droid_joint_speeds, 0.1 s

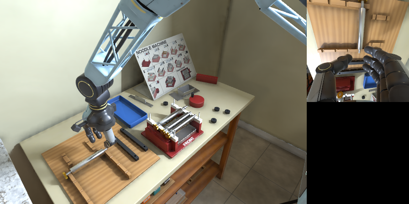R joints -34 51 -18 92 17 31 19, 779 263 119, 16 -3 -99, 97 -17 16, 32, tips 0 -28 175, 30 26 177, 0 27 178, -30 27 178. Torso joints 647. Base. Camera 274 587 697, 50 -64 -59, -80 -60 -3

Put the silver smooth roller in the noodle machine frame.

[-0.32, 0.31, -0.19, -0.31, 0.02, -0.11, 0.31, 0.79, 0.000, 0.000, 0.000, 0.000, 0.000, 0.000, 0.000, 0.000, 0.000, 0.000, 0.000, 0.000, -0.002, 0.000, 0.000, 0.00]
